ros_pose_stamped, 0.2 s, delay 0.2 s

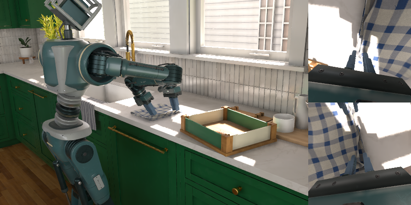R 395 -139 36, 42 -24 -88, -8 -97 22, 21. L 548 -157 29, 8 -22 -97, 10 97 -21, 21. Base. Camera -622 -1368 545, 62 74 -27, 76 -65 -4
right_pose: {position: {x: 0.3948, y: -0.1390, z: 0.0361}, orientation: {x: 0.968, y: -0.017, z: 0.219, w: 0.120}}
right_gripper: {position: 0.0212}
left_pose: {position: {x: 0.5476, y: -0.1570, z: 0.0287}, orientation: {x: 0.044, y: 0.992, z: -0.108, w: 0.045}}
left_gripper: {position: 0.0213}
base: {forward: 0.0000, left: 0.0000, turn_left: 0.000}

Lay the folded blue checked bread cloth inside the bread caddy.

right_pose: {position: {x: 0.3952, y: -0.1695, z: 0.0601}, orientation: {x: 0.954, y: 0.011, z: 0.211, w: 0.212}}
right_gripper: {position: 0.0552}
left_pose: {position: {x: 0.5475, y: -0.1858, z: 0.0526}, orientation: {x: 0.033, y: 0.978, z: -0.205, w: 0.038}}
left_gripper: {position: 0.0553}
